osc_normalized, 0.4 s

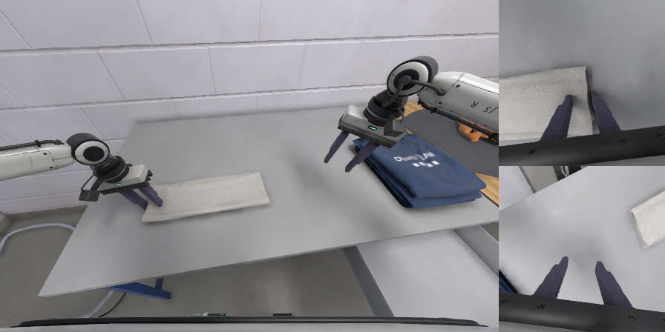R 501 -276 949, 6 12 -99, 44 89 14, 56. L 434 333 816, 2 -12 -99, -15 98 -12, 39. Base. Head 0 48. Camera 148 0 1326, 67 0 -74, 0 -100 0

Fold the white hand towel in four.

[0.000, 0.000, 0.000, 0.000, 0.000, 0.000, 0.13, 0.006, -0.036, 0.002, -0.072, -0.004, -0.001, 0.67, 0.000, 0.000, 0.000, 0.000, 0.000]
